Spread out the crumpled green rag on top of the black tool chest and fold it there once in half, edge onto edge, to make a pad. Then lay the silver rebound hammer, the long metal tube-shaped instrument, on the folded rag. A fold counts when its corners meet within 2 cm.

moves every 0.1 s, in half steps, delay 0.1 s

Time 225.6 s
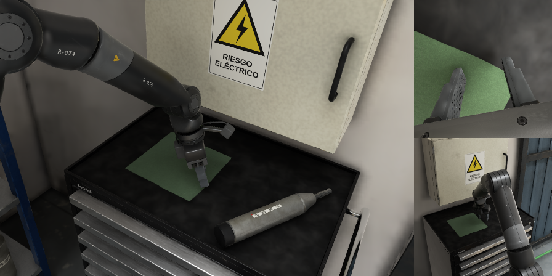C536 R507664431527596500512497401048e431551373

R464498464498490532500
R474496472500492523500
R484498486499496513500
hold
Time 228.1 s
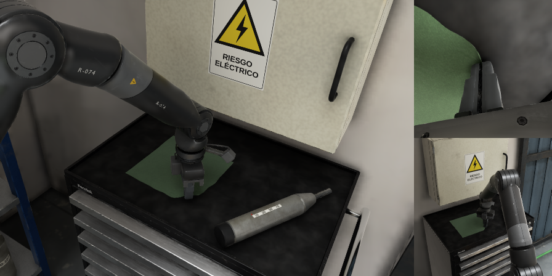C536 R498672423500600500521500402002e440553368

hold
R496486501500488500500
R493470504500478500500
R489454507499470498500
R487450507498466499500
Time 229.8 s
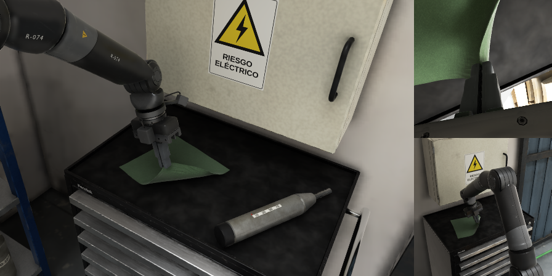C536 R482655430526596485582471452002e423544367

R457506518493466483500
R453510519495466483500
R452514521495468481500
R452518521495468481500
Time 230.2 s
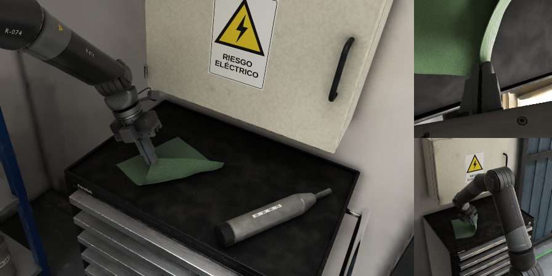C536 R473656434540591489587458474002e416542368

R447524526497466482500
R447528526498468484500
R454528522498474486500
R465524517499480490500
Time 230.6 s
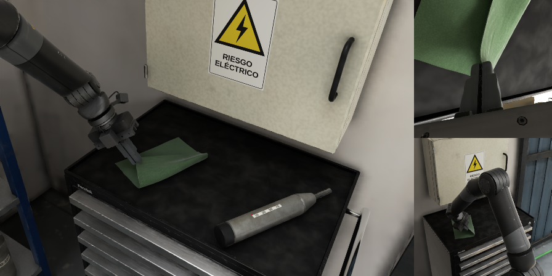C536 R464660439552585496585448493002e409542371

R480512510
R492504502499496498500
hold
R502500499
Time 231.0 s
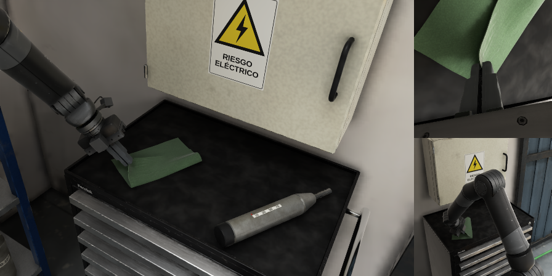C536 R458664442557582502582443503002e406543373

hold
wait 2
R521482509500502500500
R544464519501504502500
R564446531501506502500
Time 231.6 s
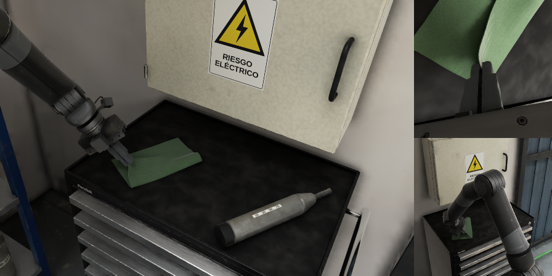C536 R459663442558582502582442503002e406543373

R564440539501508502500
R534440557500512500500
R491452569499514498500
R447480559499516496500
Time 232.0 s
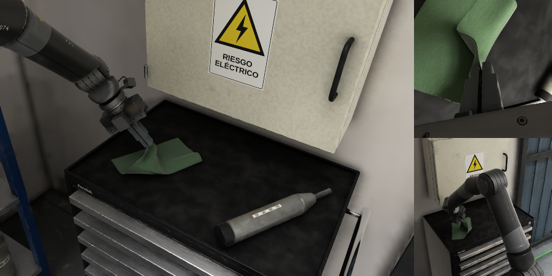C536 R470653448556583499583444499002e411544374

R422512535499516498500
R414540504499514498500e476514525
R421556482500512500500
R437554473500508500500
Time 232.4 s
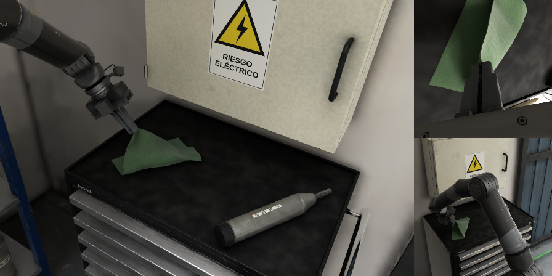C536 R459651459557582493581443490002e407548381

R453542479500506500500
R476522488
hold
hold
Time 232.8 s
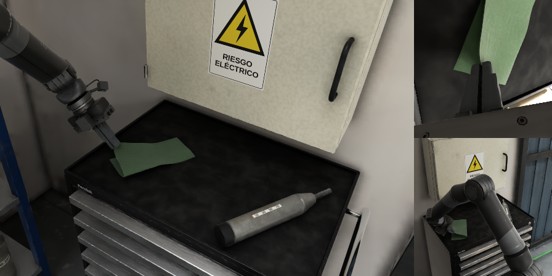C536 R447661454557582489580442485002e403549383

hold
hold
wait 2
R499512498502502506500
R499524496504502514500
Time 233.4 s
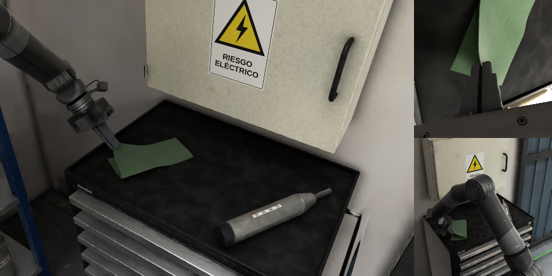C536 R446661454556582489581443485002e403549383

R501530496503502518500
R501530496503502518500
R503528495504504515500
R501522496504502514518
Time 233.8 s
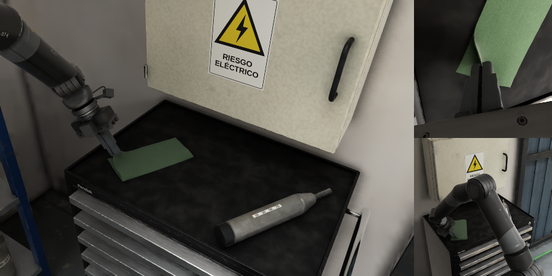C536 R447667453546588490587453483002e407550384

R499512498503502510500
hold
hold
hold
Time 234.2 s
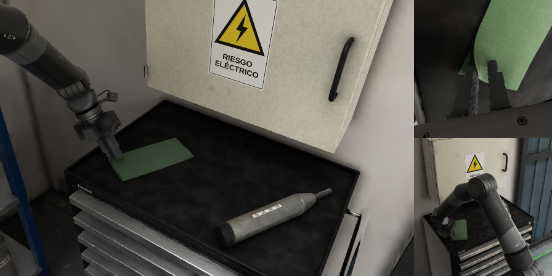C536 R446669453541591491589458481014e410550383

hold
hold
R498500501502500508500
R494502502503500518500
R492500502505500526500
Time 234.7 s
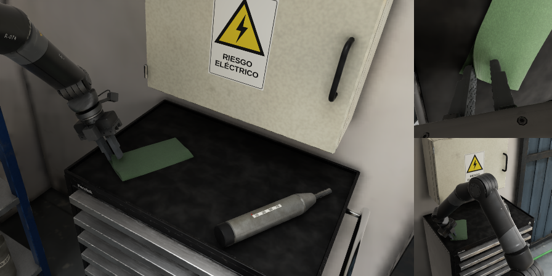C536 R446670453538592492590461480020e410550383

R488500503506500531500
R488498503509500533500
R486500504507500533500
R481504505505500528500
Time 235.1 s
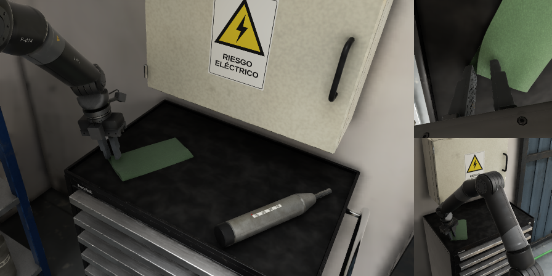C536 R444670454517598496596482479020e418550379

R477508506506500521500
R473510507505500517500
R478506504504500514516
R492484500
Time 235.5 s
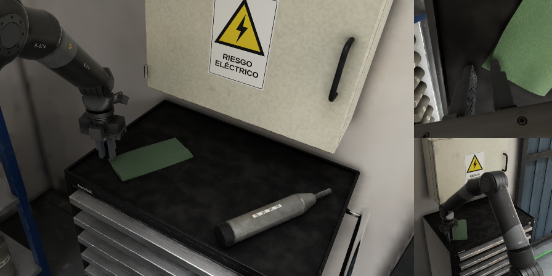C536 R440671455504600499598496479020e424550377

R510458497
R528460495
R537476492
R529492492
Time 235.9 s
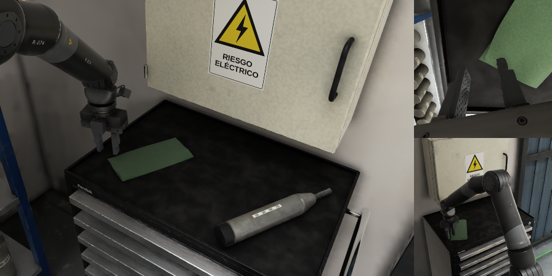C536 R442665454501600500598499479036e425549374

hold
hold
hold
R509474496501502502540
R524450489501506502500
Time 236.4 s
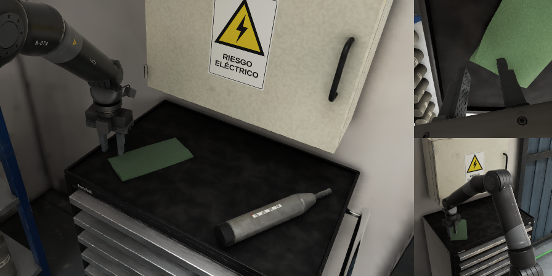C536 R445664453500600500598500479036e426548373

R555454473500514500500e512486466
R582478458498522501500
R600490449498526501500
R602490448500526500500
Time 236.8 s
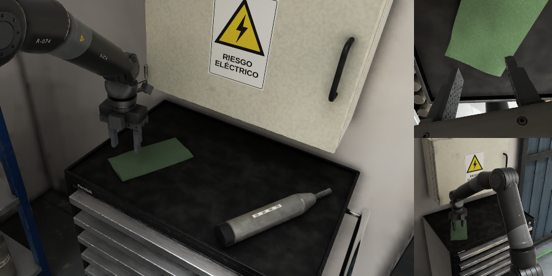C536 R457657447500600500595500468060e428546367

R602490448500526500500
R602492448499526498500
R600492449499526498500
R600492449500528500500
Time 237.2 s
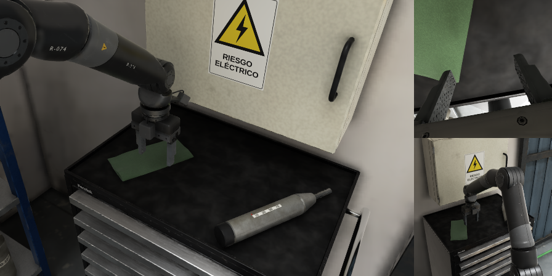C536 R478655436500600500587500451076e433546362

R600492449500528500500
R600492449500526500500
R600492449500526500500
R602492448499526498500
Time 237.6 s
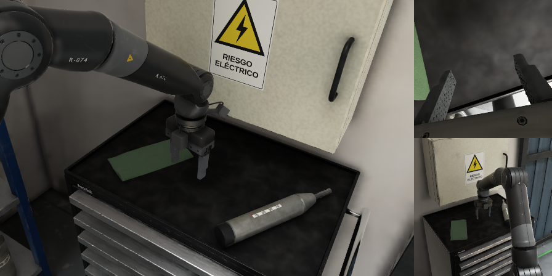C536 R499653426499600500576500435076e440548359

R600490449499526498500e543520484
R600492449500526500500
R602492448500526500500
R601494451500526500500
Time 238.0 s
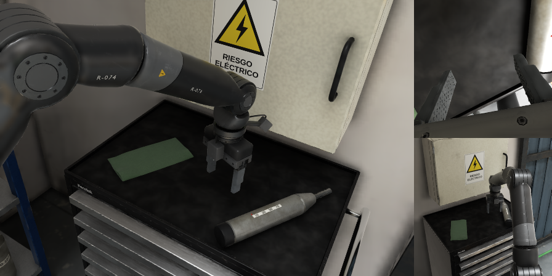C536 R520651415499600500562500422076e449552356

R601502452499522498500
R596512458499516498500
R581520468500510500500
R558522478
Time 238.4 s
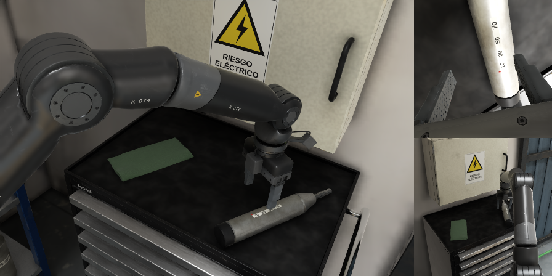C536 R541652405500600500550500413076e459560356

R532514489
R510504497
hold
hold
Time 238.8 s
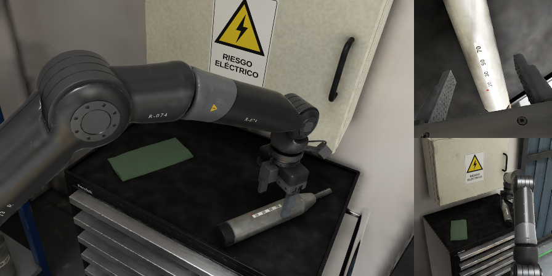C536 R547655403499600500549500413076e464565356

R500500500
hold
R501512502500502500500
R499532504
R497552505500502500500
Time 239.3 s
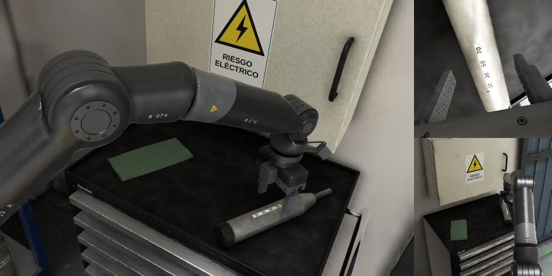C536 R547657404500600500549500413076e464565356

R499558502
R498556501
R500548500
R501532502
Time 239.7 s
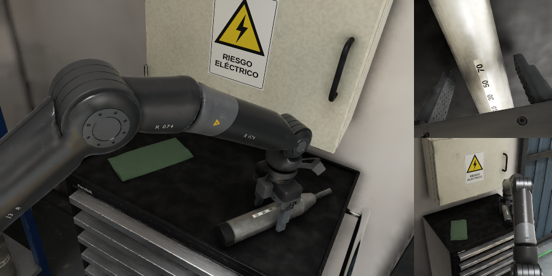C536 R546668404500600500548500412076e467569358

R500516500
hold
hold
R500498500500500500460
R500498500500500500460
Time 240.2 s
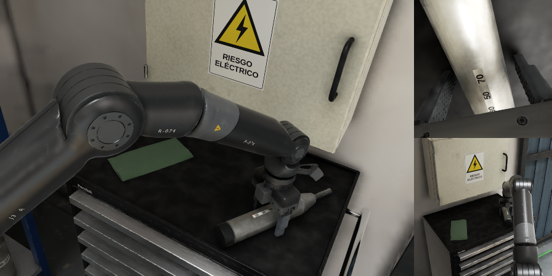C536 R546671404500600500548500412076e468571359

R500498500500500500460
hold
R500500500
R500500500500500500460
R500500500500500500460
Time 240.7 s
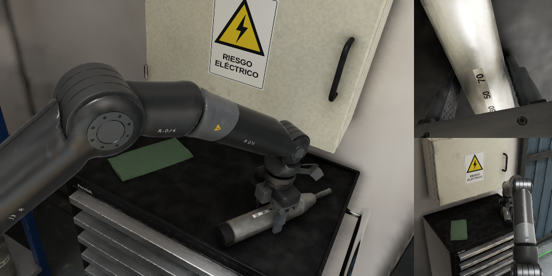C536 R546671404500600500548500412058e468571358

R498500501500500500490
R498500501500500500490
R498500501500500500490
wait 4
R500480500
R500462500
R502448501
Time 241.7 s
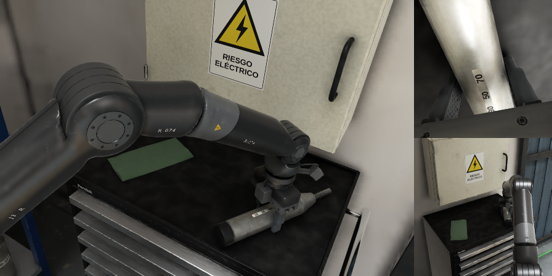C536 R546671404499600500548500412052e468570358

R501446502
R500462500
R500478500
hold
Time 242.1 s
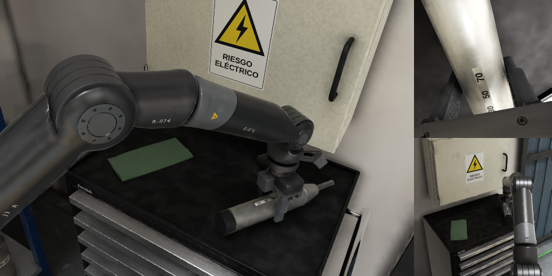C536 R546662404499600500548500412052e465567358

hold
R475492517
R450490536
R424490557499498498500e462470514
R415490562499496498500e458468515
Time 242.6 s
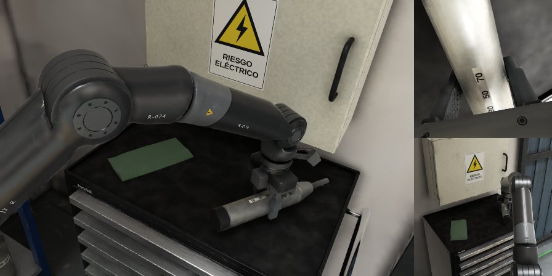C536 R541662408499600500548500412052e463565359

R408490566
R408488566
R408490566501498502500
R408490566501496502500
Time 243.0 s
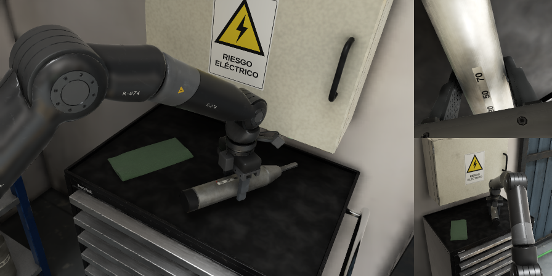C536 R523662421500600499549499413052e454559363

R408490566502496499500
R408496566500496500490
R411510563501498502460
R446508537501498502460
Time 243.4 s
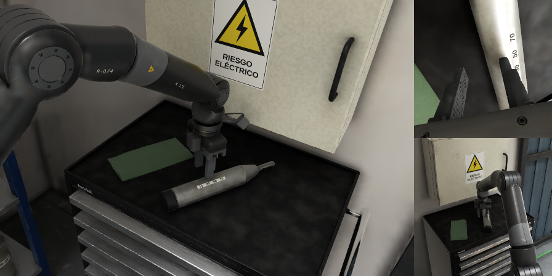C536 R504660435501600500551500414042e445555368

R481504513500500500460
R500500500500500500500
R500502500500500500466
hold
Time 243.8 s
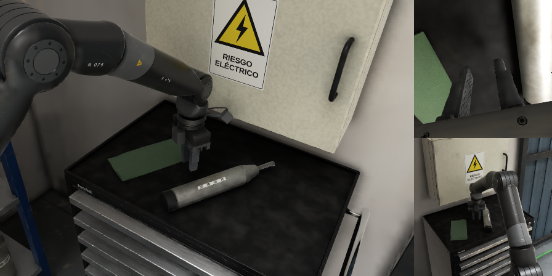C536 R497661440500600500552500414025e442555371

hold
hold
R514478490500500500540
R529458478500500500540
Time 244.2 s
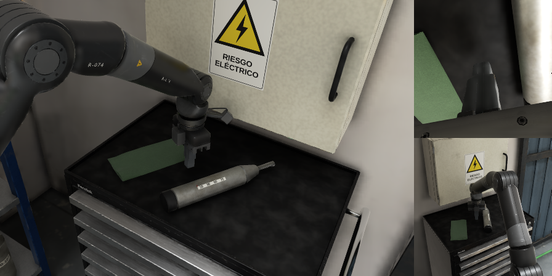C536 R497661440500600500552500414000e442555371

R554464461500502500540
R567486449500502500540
R566498452500502500540
R548500464500502500540
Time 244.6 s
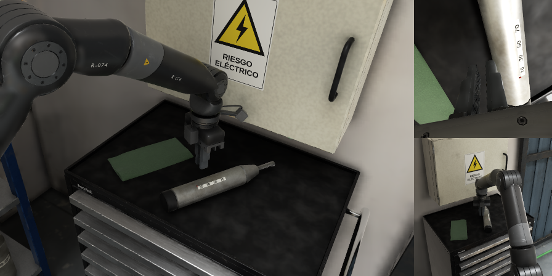C536 R505656434500600500551500414010e444554367

R526502483500500500540
R511502493500500500540
R500500500500500500534
hold
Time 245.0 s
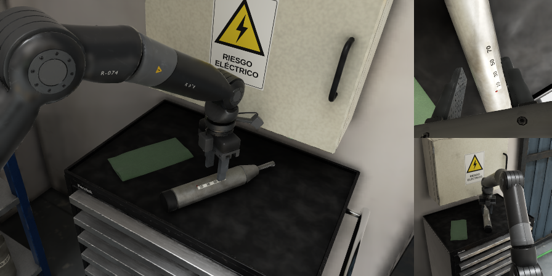C536 R514656428500600500551500414046e447555365

hold
hold
R498520501
R496542501
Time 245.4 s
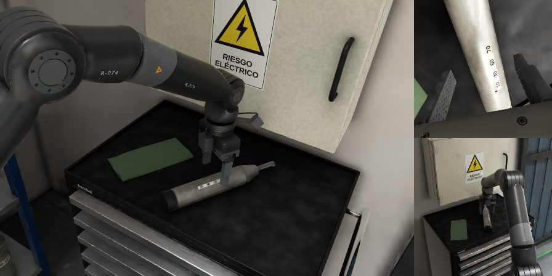C536 R514656428500600500551500414076e447555365

R496556501
R498554501
R500550500
R500540500
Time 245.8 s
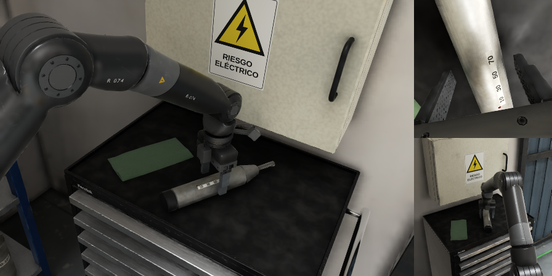C536 R513666428500600500551500414076e450558367

R500522500
hold
R500500500
R500500500500500500460
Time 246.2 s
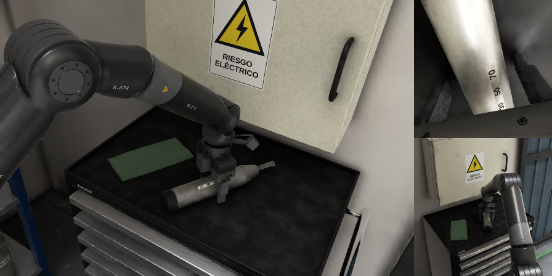C536 R513671428500600500551500414076e451560369

R500500500500500500460
R500498500500500500460
hold
R500498500500500500460
R500500500500500500460
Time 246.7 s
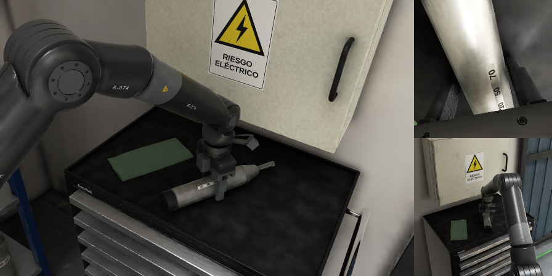C536 R513671428500600500551500414054e451560369

R499500502500500500460
R499500502500500500490
R499500502500500500490
R501500502500500500490
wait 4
R500484500
R500468500
R501456502
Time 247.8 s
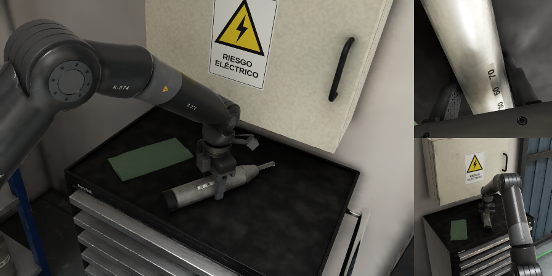C536 R513671428500600500550500414052e451560369

R501458502
R501464502
hold
hold
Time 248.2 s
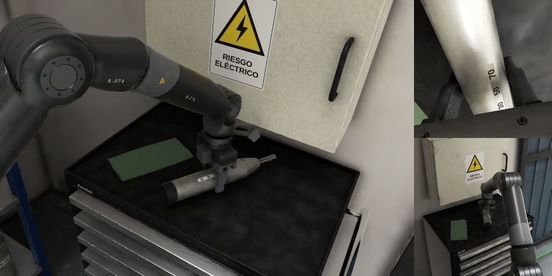C536 R513665428500600500550500414052e449558367

hold
R479492514
R455490533500498500500e483492507
R429486552
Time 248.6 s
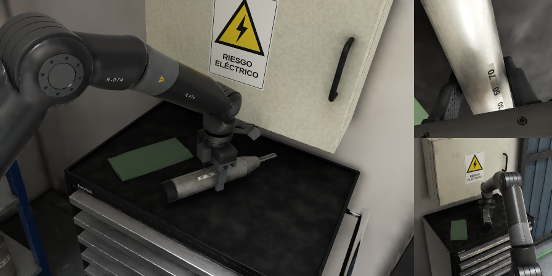C536 R513664428500600500550500414052e448558368

R420486558500496500500
R413486562
R414486560
R415486562502498499500
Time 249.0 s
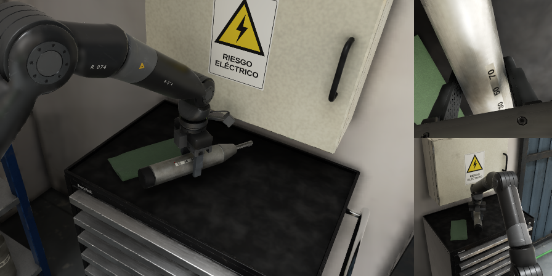C536 R496663440500600499552500415052e442556372

R415486562502496499500
R415486562500496500500
R420492558500496500500
R441518543
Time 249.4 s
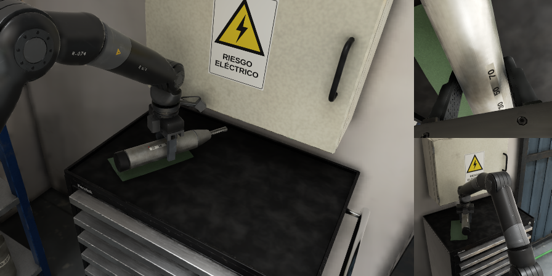C536 R478661453500600500553500415052e434555377

R467540523
R487542507
R497528503
R499510498
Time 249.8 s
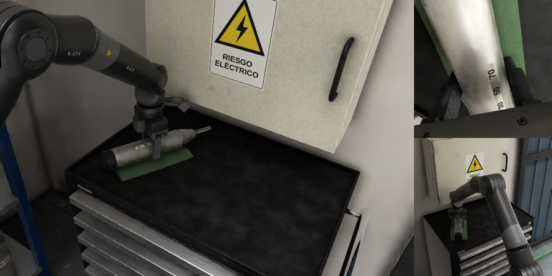C536 R470667459500600500554500416052e432558383

Re508502498
R499496498
hold
hold
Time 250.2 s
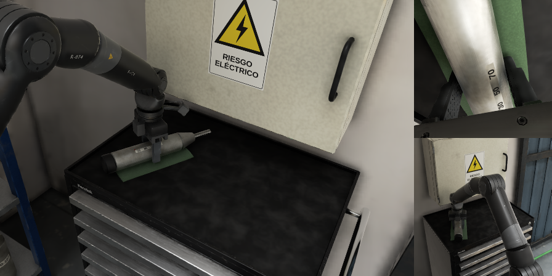C536 R470671459500600500554500416052e432558383

hold
hold
R502500499500500500524
hold
R500500500
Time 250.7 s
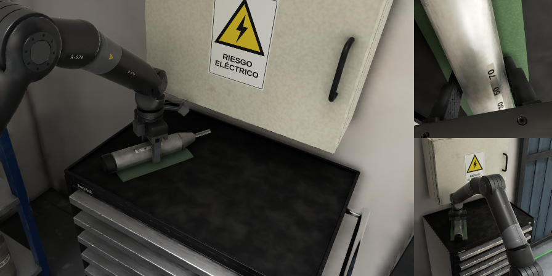C536 R470671459500600500554500416052e433559383

hold
hold
hold
hold
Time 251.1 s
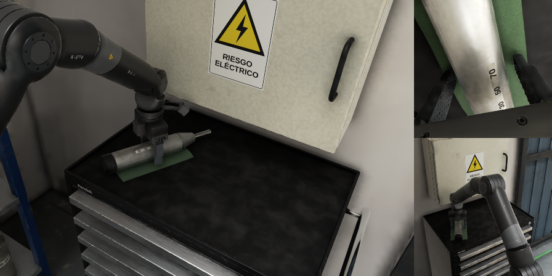C536 R470671459500600500554500416076e433559383

hold
R500494500
R500468500
R499436498
R496410491
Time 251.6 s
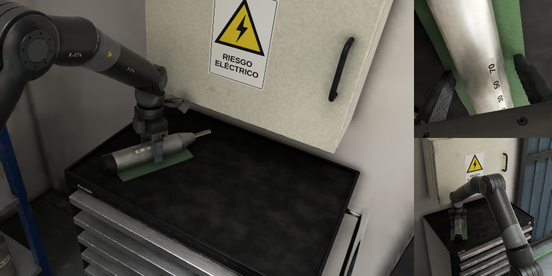C536 R470666459500600500554500416076e432558382

R491400482
R481400466
R474412455
R474432457
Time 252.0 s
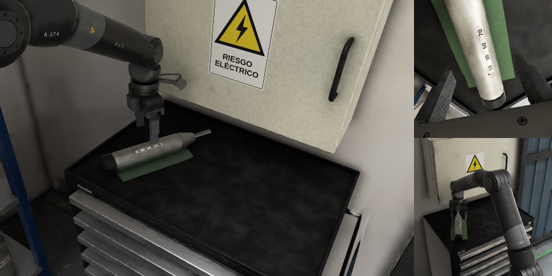C536 R467647454500600500554500416076e426549374

R481452468e483472459
R491476482
R498492492
hold
